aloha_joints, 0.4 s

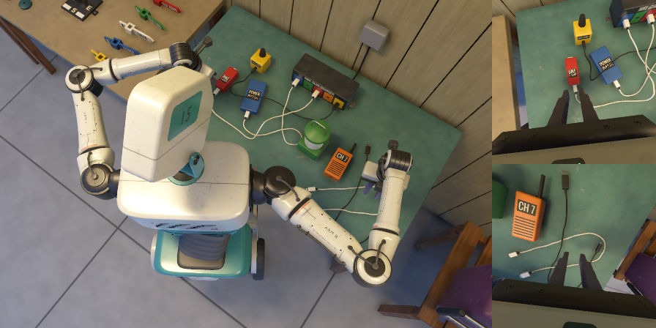R joints 85 136 -86 122 -88 92 6, 110 -567 855, -6 -1 -100, -35 -94 3, 28. L joints 94 21 -85 99 -99 81 42, 498 -4 909, 28 -20 -94, -59 -81 0, 25. Torso joints 274. Base. Camera -240 -192 2095, 33 4 -94, 4 -100 -3
[1.641, 0.374, -1.487, 1.726, -1.721, 1.410, 0.735, 0.19, 1.478, 2.379, -1.497, 2.126, -1.535, 1.600, 0.107, 0.22, 0.274, 0.000, 0.000, 0.000]

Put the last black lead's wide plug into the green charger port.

[1.645, 0.374, -1.490, 1.725, -1.717, 1.407, 0.735, 0.19, 1.599, 2.270, -1.563, 2.107, -1.596, 1.380, 0.078, 0.22, 0.274, 0.000, 0.000, 0.000]
